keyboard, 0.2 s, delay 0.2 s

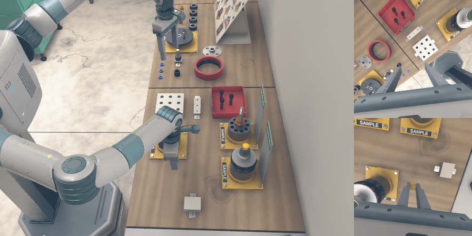R -74 1018 654, 0 100 0, -6 1 -100, 20. L -87 843 1109, 0 100 0, -55 0 -83, 80. Base. Camera 1094, -5 76 65, 100 6 0

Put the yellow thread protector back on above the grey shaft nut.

R> a6 r36 w25 x20
